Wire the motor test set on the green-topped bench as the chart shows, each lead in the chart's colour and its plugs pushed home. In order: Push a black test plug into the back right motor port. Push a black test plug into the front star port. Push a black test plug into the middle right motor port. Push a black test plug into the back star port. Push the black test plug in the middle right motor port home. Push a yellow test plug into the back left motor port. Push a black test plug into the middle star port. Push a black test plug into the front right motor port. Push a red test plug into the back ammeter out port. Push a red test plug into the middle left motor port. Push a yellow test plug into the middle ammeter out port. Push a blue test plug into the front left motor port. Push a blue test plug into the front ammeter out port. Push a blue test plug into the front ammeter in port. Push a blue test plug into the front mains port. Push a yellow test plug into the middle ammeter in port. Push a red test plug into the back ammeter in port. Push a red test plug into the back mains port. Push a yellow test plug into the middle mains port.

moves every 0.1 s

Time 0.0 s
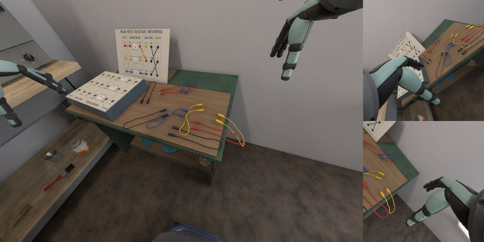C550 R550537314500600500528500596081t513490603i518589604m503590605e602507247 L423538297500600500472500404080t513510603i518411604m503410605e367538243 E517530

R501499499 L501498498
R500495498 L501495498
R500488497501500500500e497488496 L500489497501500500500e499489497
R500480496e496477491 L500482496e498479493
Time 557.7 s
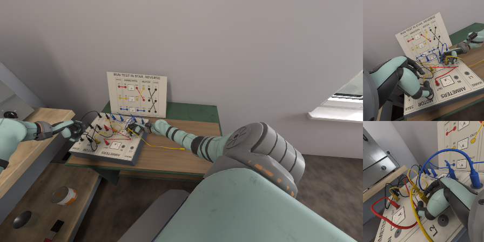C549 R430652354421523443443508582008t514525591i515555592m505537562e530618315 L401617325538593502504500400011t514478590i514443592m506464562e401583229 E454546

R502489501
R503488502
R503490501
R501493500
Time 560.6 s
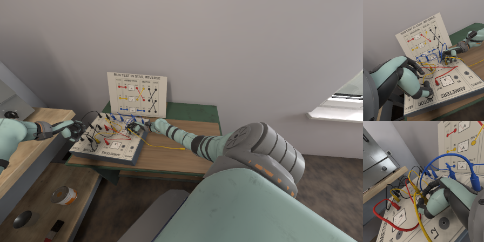C549 R429651355421523443443507582000t517531589i517546590m505537553e529617316 L401617325538593502504500400011t514478590i514443592m506464562e401583230 E454546

hold
Rt499508496i500492496
hold
R500498499
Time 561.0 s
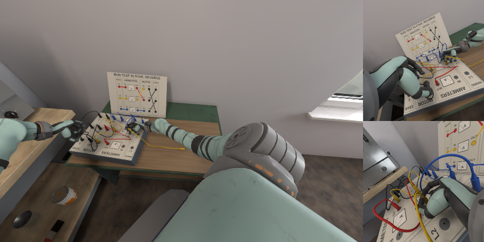C549 R429650355421523443443508582000t516531588i518544590m505538553e530617316 L401617325538593502504500400011t514478590i514443592m506464562e401583230 E454546

hold
hold
R501499500t500508497i499493496
R501498499t500508498
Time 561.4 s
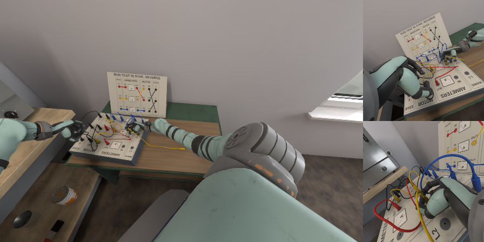C549 R429650355421523443443508582000t516532588i518543590m505538553e530617316 L401617325538593502504500400011t514478590i514443592m506464562e401583230 E454546

hold
Rt500508497i501493496
Rt500508497
hold
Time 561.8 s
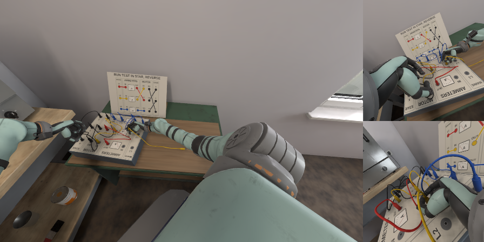C549 R429650354421523443443508582000t515534589i516542590m505537553e530617316 L401617325538593502504500400011t514478590i514443592m506464562e401583230 E454546

R502502500t500504498i501497497m500500502
R502505500t499496502i499506500m500498503
R503505500t499489502i498514501m500499505
Rt498488503i498514501m500500504
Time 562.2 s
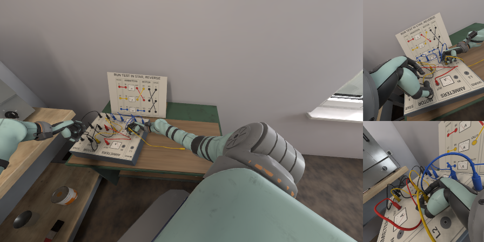C549 R429651355421523443443507582000t515530590i515548591m505536556e530618316 L401617325538593502504500400011t514478590i514443592m506464562e401583230 E454546

Rt499491501i499511500m500500503
Rt499497500i499504500m500500505
Ri500500501m500500504
Ri500499500
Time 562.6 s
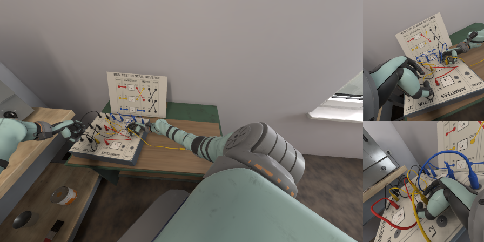C549 R430652354421523443443508582012t514522591i514558592m505536561e530618315 L401617324538593502504500400011t514478590i514443592m506464562e401583229 E454546

Ri500499500
hold
hold
R501497500
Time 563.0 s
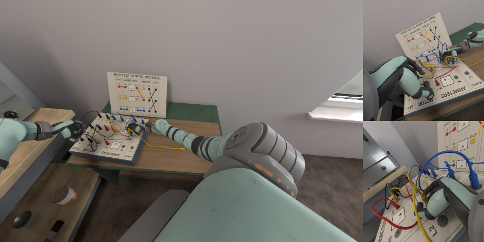C549 R430652354421523443443508582012t514522591i514557592m505536562e530618315 L401617325538593502504500400011t514478590i514443592m506464562e401583229 E454546

R511494501
R524491503
R537487504
R545483502501499499500
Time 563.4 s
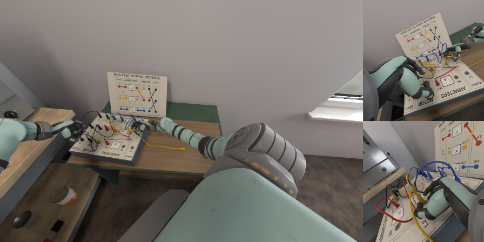C549 R440648356421523443443508582012t514522591i514557592m505536562e541618315 L401617325538593502504500400011t514478590i514443592m506464562e401583229 E454546

R545484499504492495500
R540488497507484492500
R534491496510480490500
R529492495512479489500
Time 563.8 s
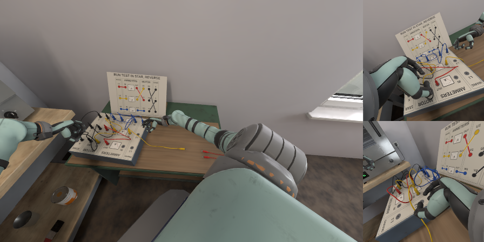C549 R457644355437538433429507570012t514522591i514557592m505536562e556612322 L401617325538593502504500400011t514478590i514443592m506464562e400583230 E454546

R527493494514479490500
R527493493514478491500
R528493493515478492500
R528494494516478492500
